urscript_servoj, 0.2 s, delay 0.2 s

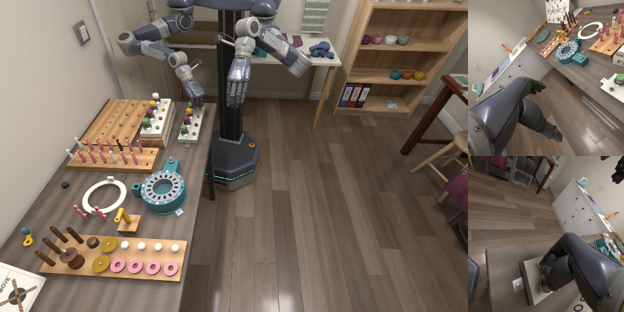R joints 42 75 -100 114 60 -51 21, 399 -16 897, 1 1 -100, 53 85 2, 0, tips 21 44 81, 18 45 123, 6 44 75, -10 40 66, -22 39 59. L joints 41 82 -55 94 55 -97 38, 559 204 1098, 0 0 -100, -100 0 0, 96, tips 15 12 123, 21 -106 124, 4 -106 125, -13 -107 122, -28 -104 102. Torso joints 567. Base. Camera 1361 421 1629, -67 -18 -72, -27 96 1
servoj([0.7244, 1.3092, -1.7522, 1.9848, 1.0405, -0.8832, 0.3586]) # right
rq_move(255) # right
set_thumb([0.021, 0.044, 0.081]) # right
set_index([0.018, 0.045, 0.123]) # right
set_middle([0.006, 0.044, 0.075]) # right
set_ring([-0.010, 0.040, 0.066]) # right
set_little([-0.022, 0.039, 0.059]) # right
servoj([0.7075, 1.4248, -0.9673, 1.6329, 0.9681, -1.6945, 0.6634]) # left
rq_move(0) # left
set_thumb([0.015, 0.012, 0.123]) # left
set_index([0.021, -0.106, 0.124]) # left
set_middle([0.004, -0.106, 0.125]) # left
set_ring([-0.013, -0.107, 0.122]) # left
set_little([-0.028, -0.104, 0.102]) # left
set_torso([0.567])
set_base([0.000, 0.000, 0.0000])

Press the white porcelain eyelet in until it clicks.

servoj([0.7170, 1.2750, -1.7901, 1.9533, 1.0046, -0.8686, 0.3540]) # right
set_index([0.017, 0.050, 0.125]) # right
set_middle([0.007, 0.043, 0.075]) # right
set_little([-0.022, 0.038, 0.060]) # right
servoj([0.7036, 1.4270, -0.9678, 1.6258, 0.9681, -1.6935, 0.6617]) # left
set_torso([0.566])
